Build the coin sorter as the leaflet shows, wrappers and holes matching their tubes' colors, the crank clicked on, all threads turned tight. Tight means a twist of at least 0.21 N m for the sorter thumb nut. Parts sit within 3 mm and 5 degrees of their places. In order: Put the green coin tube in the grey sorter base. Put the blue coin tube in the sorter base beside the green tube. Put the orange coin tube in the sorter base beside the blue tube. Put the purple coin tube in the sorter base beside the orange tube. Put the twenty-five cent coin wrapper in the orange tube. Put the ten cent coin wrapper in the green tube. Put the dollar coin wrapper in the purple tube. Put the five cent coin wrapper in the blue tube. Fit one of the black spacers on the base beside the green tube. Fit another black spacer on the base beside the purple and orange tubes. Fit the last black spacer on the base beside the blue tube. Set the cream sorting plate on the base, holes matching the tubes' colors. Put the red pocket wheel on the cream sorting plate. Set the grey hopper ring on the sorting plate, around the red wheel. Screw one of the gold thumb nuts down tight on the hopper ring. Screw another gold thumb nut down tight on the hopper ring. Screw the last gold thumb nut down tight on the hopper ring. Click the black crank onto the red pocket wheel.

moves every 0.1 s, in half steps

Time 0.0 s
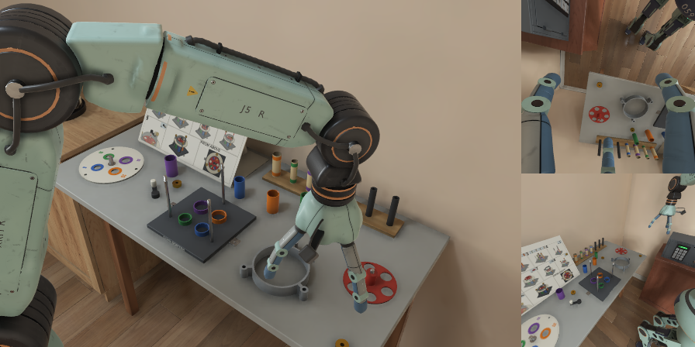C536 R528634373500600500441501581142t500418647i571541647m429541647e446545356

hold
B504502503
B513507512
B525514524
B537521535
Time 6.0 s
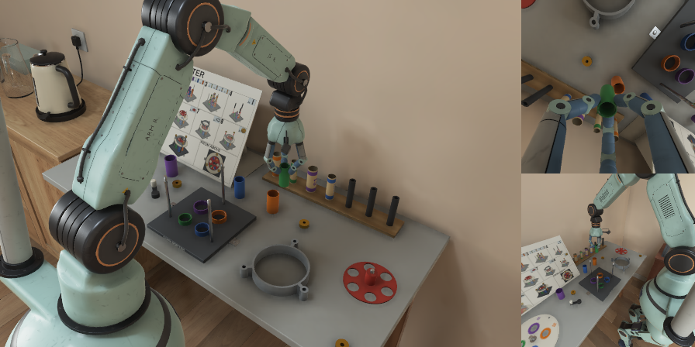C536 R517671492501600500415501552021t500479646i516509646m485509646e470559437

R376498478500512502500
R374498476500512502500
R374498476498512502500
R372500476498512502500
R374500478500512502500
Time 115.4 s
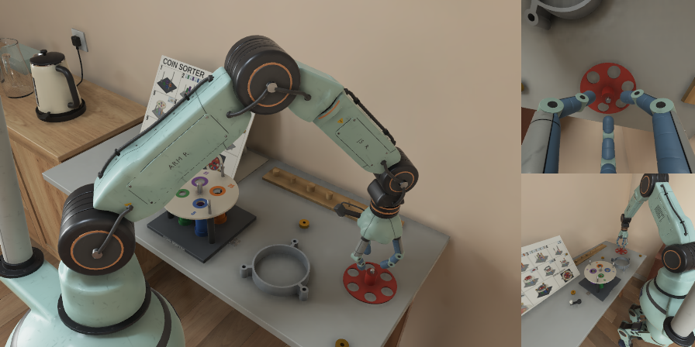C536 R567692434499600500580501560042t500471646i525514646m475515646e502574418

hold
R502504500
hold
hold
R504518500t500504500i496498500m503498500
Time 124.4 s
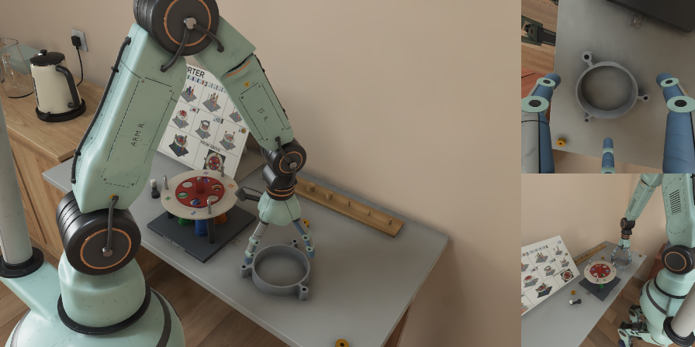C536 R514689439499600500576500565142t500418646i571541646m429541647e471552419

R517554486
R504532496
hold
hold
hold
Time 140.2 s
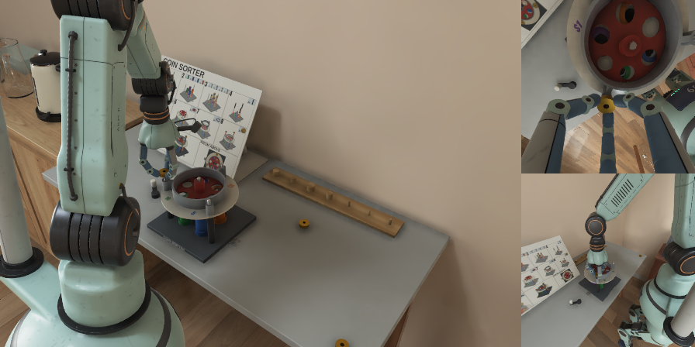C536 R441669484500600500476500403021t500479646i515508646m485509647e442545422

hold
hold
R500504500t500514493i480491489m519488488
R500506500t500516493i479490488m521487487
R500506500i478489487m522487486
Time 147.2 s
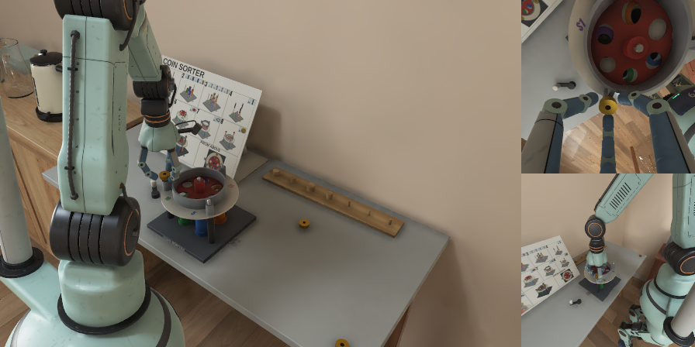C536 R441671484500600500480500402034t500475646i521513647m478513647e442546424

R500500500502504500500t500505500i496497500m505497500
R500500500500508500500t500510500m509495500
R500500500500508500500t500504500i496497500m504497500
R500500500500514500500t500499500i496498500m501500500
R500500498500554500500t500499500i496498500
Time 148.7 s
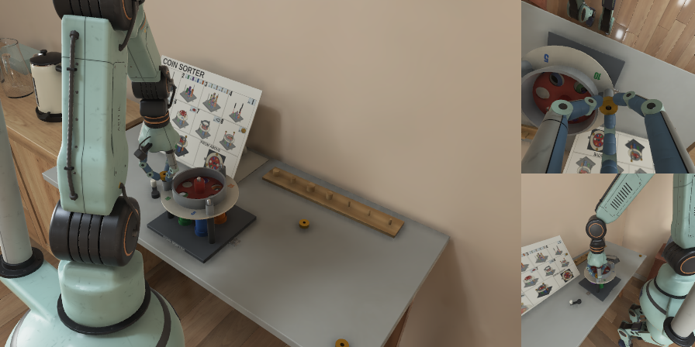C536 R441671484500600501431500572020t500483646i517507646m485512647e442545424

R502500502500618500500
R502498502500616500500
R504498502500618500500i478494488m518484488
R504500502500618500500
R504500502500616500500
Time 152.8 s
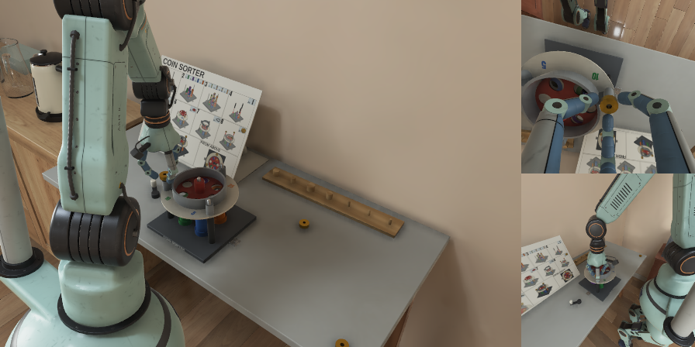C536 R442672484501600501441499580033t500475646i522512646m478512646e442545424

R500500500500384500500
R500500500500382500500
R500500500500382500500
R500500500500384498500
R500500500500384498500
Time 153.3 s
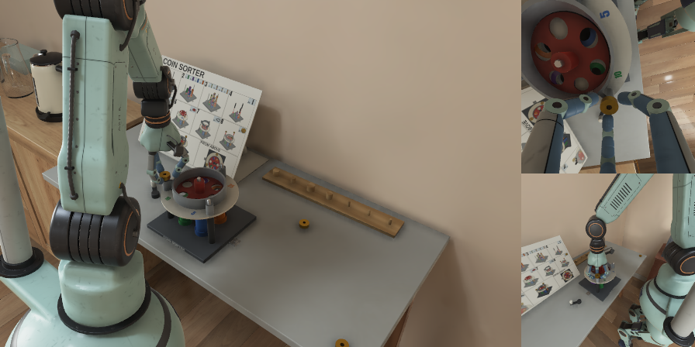C536 R442672484500600501404500474033t500475646i522512646m478512646e442546424

R500500500500380500500
R500500500500382500500
R500500500500382500500
R500500500500392500500
R500500500500434500500
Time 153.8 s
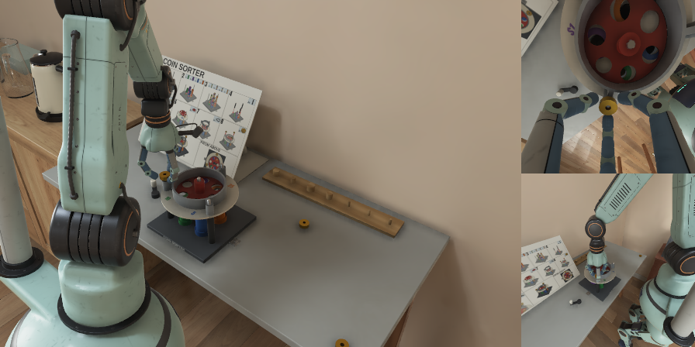C536 R442672484500600500473500404033t500475646i522512646m478512646e443546424

R500500500500476500500
R500500500500496500500
hold
Rt500505500i495498500m504498500
R500500500500504500500i491495500m509495500
R500500500500506500500i496498500
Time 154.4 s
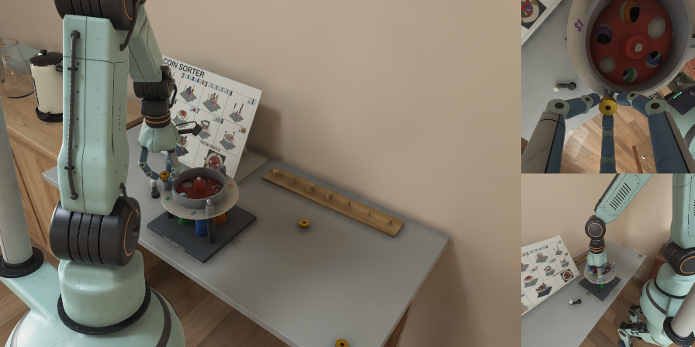C536 R442672484500600500477500403026t500479646i518510647m481511646e443546424

R500500500500506500500t500505500i496498500m501500500
R500500500500514500500t500503499i496498498m504498498
R502500500500554500500t500509495i487493493m512493493
R500500500500594500500t500511494i485492491m515490491
R500500500500614500500i484493492m516489491
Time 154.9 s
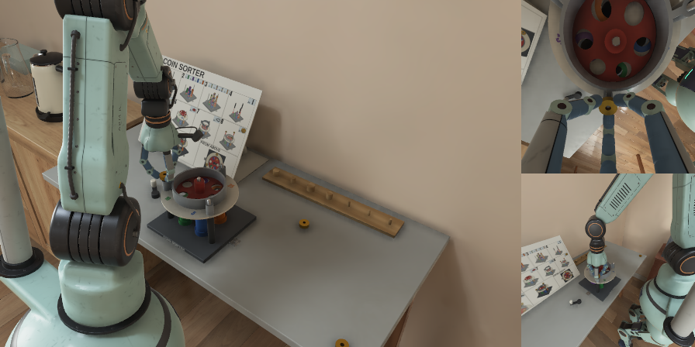C536 R442672484500600500441500419021t500482645i516508646m483511646e443546424

R500500500500616500500t500511495i482493491m517488490
R500498502500616500500t500513494i480492489m518487489
R500498502500618500500i479492489m519486489
R500498502500618500500
R502498502500618500500i479493489
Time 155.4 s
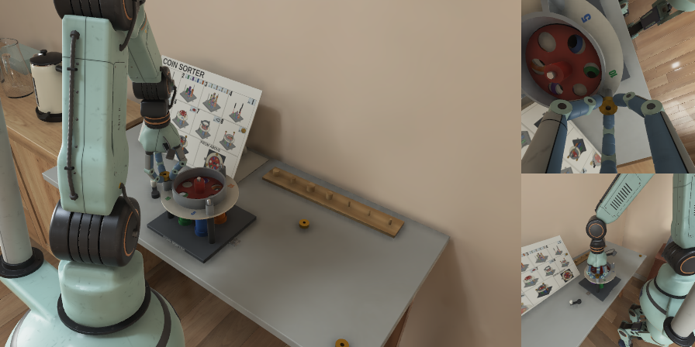C536 R441672484500600501401500516020t500482645i516507646m484511646e442546424

R502498502500618500500
R502500502500618500500
R502500502500618500500
R502498502500618500500i478494488m518485488
R504498502500618500500
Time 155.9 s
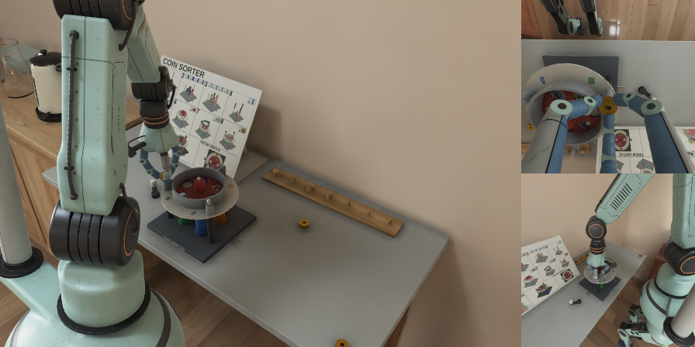C536 R441672484501600501470499595020t500482646i516507646m484510646e442546424

R504500502500616500500
R504500502500618500500
R504498500500620500500
R504498500500618500500
R504500500500618500500t500514493i478495488m518486488
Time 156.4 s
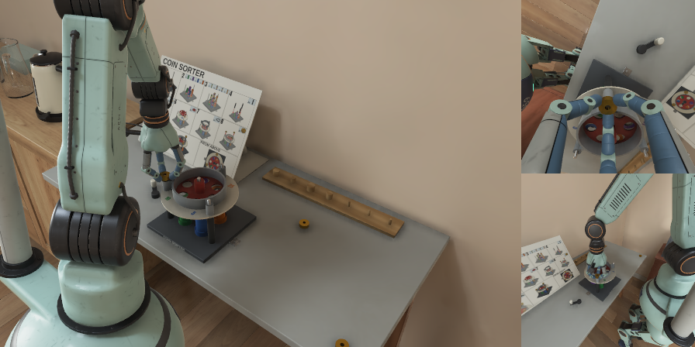C536 R441672484501600500563499578020t500482646i516507646m484509646e442546424

R504500498500618500500
R504498498500616500500
R502498498500618500500i478496489
R502500498500616500500
R502500498500618500500
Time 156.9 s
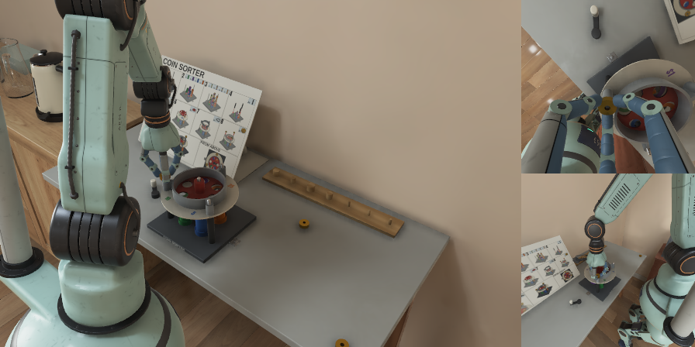C536 R441672485500600500595500468020t500481646i515508645m483509646e442546425

R502498498500620500500
R500498498500618500500i480495490
R500500498500608500500
R500498498500568500500
hold
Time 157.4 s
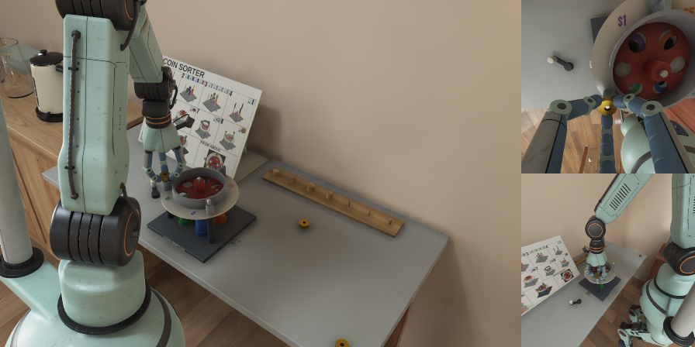C536 R442672484499600501528501404020t500482646i514509646m482508646e443546424

Rt500512495i484496492m518490490
Rt500509496i487497494m515491492
Rt500507497i490498496m511493494
R498500500498498500500t500503499i496499499m504497499
R498500500498496500500t500499500i501500500m499500500
R498500498500494500500t500497500i502501500m498501500
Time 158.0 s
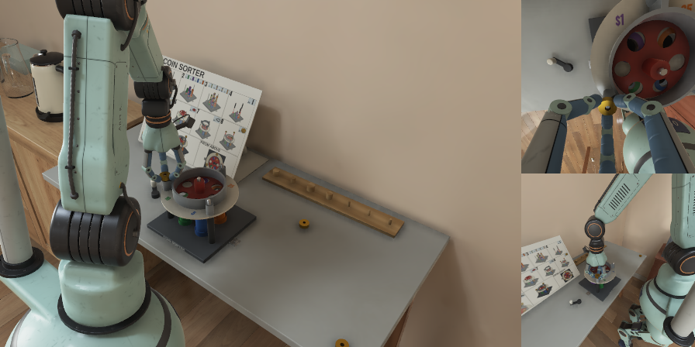C536 R442672484500600500529500404023t500481646i515509646m481509647e443546425

R498500498500484500500t500496499i503502499m497502499
R500500500500446500500
R500500500500406500500m498501500
R500500500500388500500t500499500i503502500m499501500
R500500500500382500500t500499501i503501501
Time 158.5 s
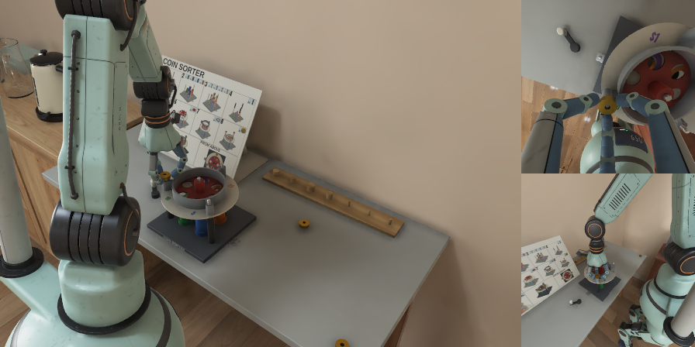C536 R441672484500600500571500429030t500477645i518511646m478511646e442546425

R500500500500382500500t500499501i503501501m500501500
R500500500500380500500t500499501
R500500500500382500500
R500500500500382500500
R500500500500384502500m500501500
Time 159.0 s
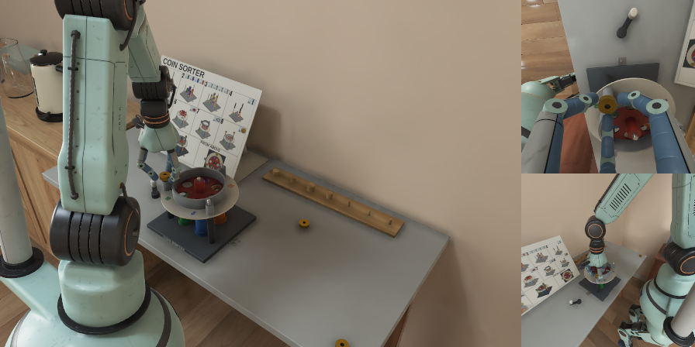C536 R441672484501600500595499532033t500475646i521512646m478512646e442546424

R500500500500384502500
R500500500500384500500
R500500500500382500500
R500500500500382500500
R500500500500382500500
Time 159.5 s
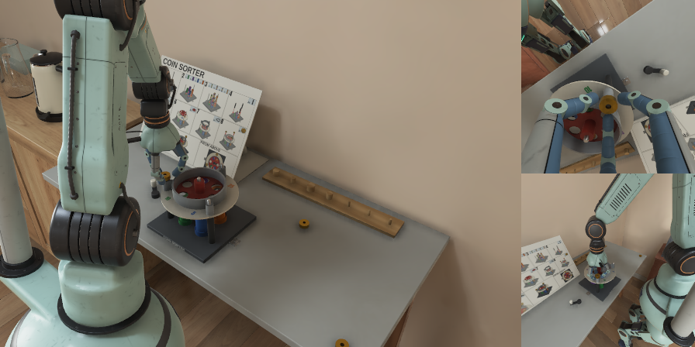C536 R441672484501600500514499599033t500475646i521512646m478513646e442546424

R500500500500384500500
R500500500500384500500
R500500500500382500500
R500500500500384500500
R500500500500384500500
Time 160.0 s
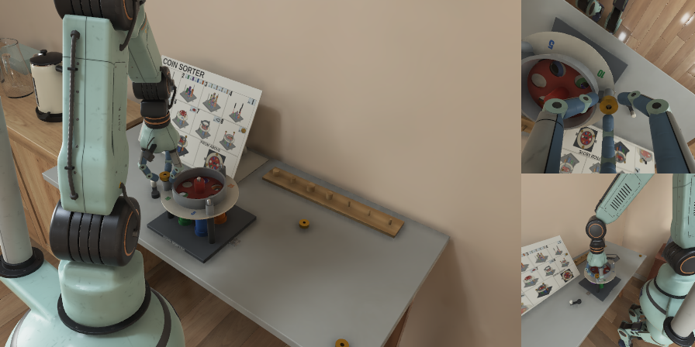C536 R441672484500600501412500548033t500475646i521512646m478513646e442546424

R500500500500384500500
R500500500500382500500
R502500500500382500500
R502500500500384500500
R500500500500382500500
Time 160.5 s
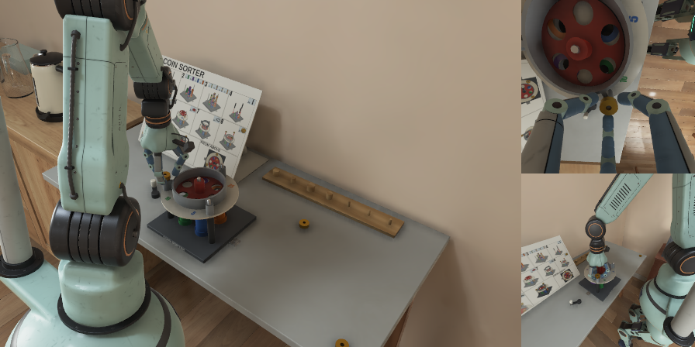C536 R442672484500600500417500443033t500475646i521512646m478513646e443546424

R500500500502382500500
R500500500502390500500
R500500500500432500500
R500500500500476500500
hold
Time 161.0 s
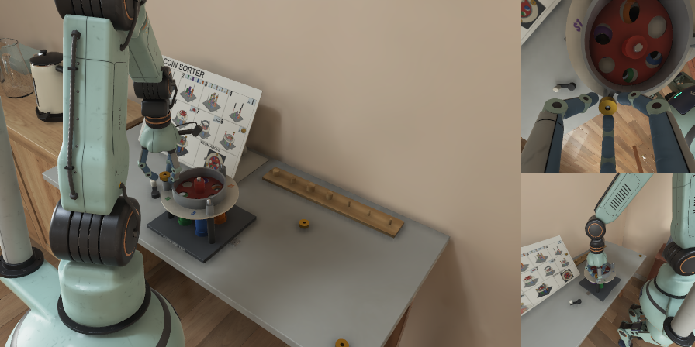C536 R442672484499600500478500402033t500475646i521512646m478513646e443546424

hold
R500500500500504500500t500506500i496498500m504497500
R500500500500506500500t500510500m509495500
R500500500500508500500t500505500i496498500
R500500500500514500500t500499500i496497500m499501500
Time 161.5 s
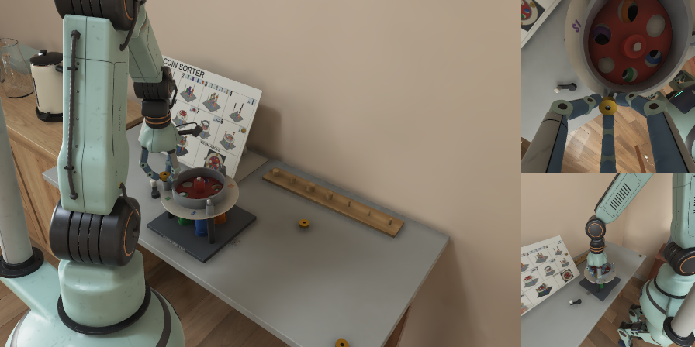C536 R442672484499600500475500403025t500481647i518511647m481511647e443546424

R500500500500552500500t500499499i496497500
R500500500500594500500t500502499i499500500m503498499
R500500500500614500500t500509497i492496496m511493496
R500500500500618500500t500514494i484492491m519489491
R500500500500618500500t500516492i479490487m522486487
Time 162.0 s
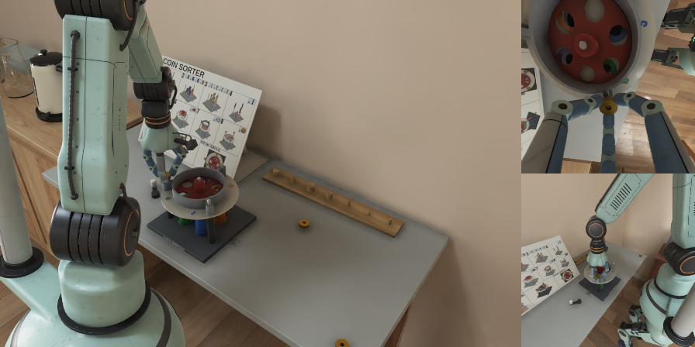C536 R442672484500600501418500442022t500482646i517508647m483511647e443546424

R500500500498620500500
R500500502498616500500
R500500502500616500500t500514493
R500500502500616500500i479493488
R500500502500620500500
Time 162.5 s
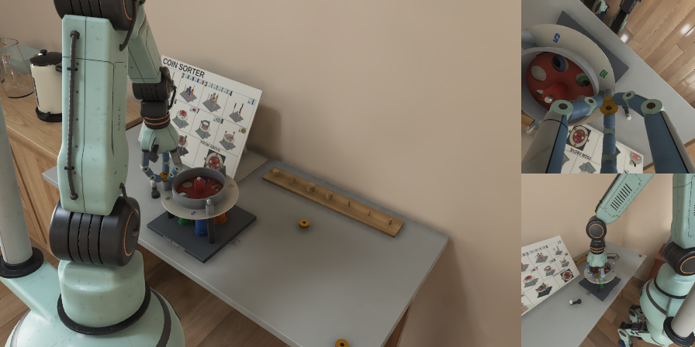C536 R441672484500600501418500557020t500483646i517506646m485511646e442546424

R502500502500618500500
R502500502500618500500
R502500502500616500500i478494488m519485488
R502500502500618500500
R502500502500618500500
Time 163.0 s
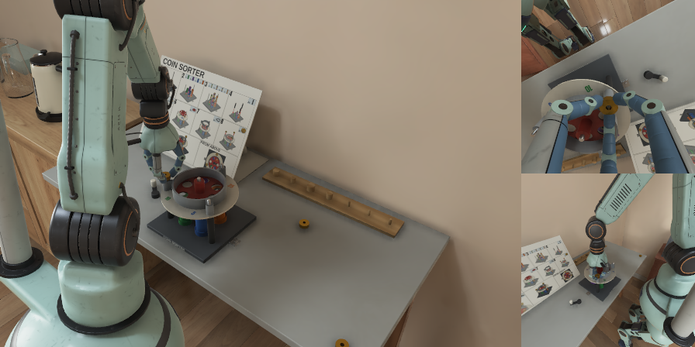C536 R441672484501600500514500599020t500483646i517507646m485511646e442546424

R504500502500616500500
R504500502500618500500
R504500500500618500500
R504500500500618500500i478495489
R504500500500618500500
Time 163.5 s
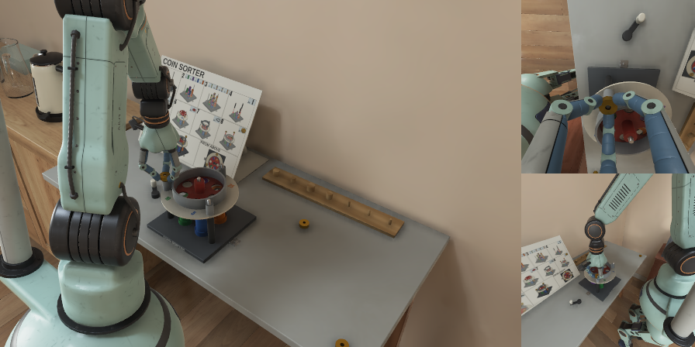C536 R441672484500600500595500532020t500482646i517506646m484510646e442546425

R504500500500618498500
R504500498500616498500
R502500498500616500500
R502500498500620500500
R502500498500620500500
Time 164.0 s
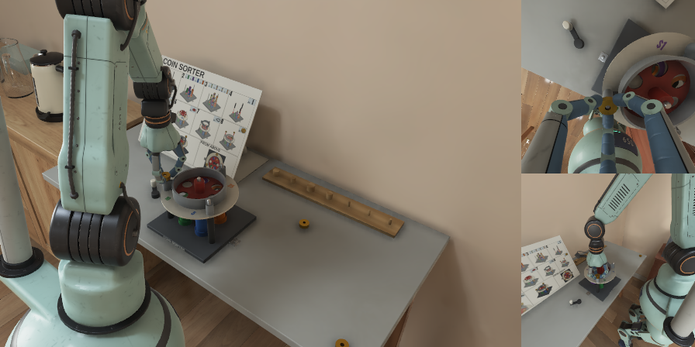C536 R441672485500600500572500430020t500482646i516507646m483510647e443546425

R502500498500612498500t500516492i480495490
R500500498500570498500
hold
R500500498500504500500
hold
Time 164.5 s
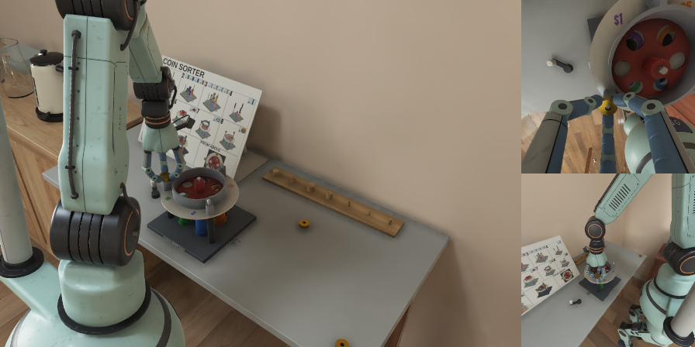C536 R441672484500600500526500403020t500483646i516507646m483510647e443546425

Rt500512495i485495493m516490491
R500500498500496500500t500504498i495499498m506496497
R500500498500494500500t500499500i501501500m499500500
R500500498500492500500t500497500i503502500m498502500
R500500500500484500500t500496500i504502500m496503500
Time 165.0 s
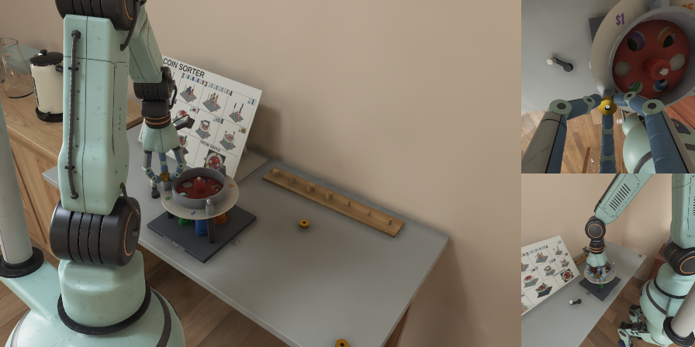C536 R442672484500600500529500404024t500480646i518508646m481510647e443546425

R500500500500446500500i503502500m497502500
R500500500500406500500t500498500
R500500500500388500500i501501500
R500500500500384500500t500499500i501501500
R500500500500380500500t500499500i501502500
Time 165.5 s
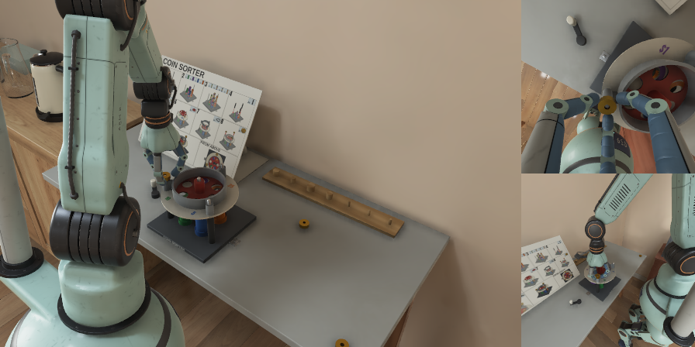C536 R442672484500600500590500456031t500477646i521510646m478512647e442546425

R500500500500382500500t500498500
R500500500500384500500
R500500500500382500500
R500500500500382500500
R500500500500382500500
